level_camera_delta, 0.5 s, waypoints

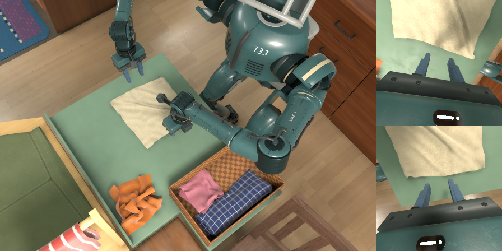R -149 1156 732, 14 97 -18, -81 0 -59, 44. L 16 1157 521, -4 100 7, 80 -1 60, 44. Base. Camera 1212, 4 91 42, 100 -4 0

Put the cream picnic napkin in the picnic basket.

R511539468521500515500 L479537524493501495500
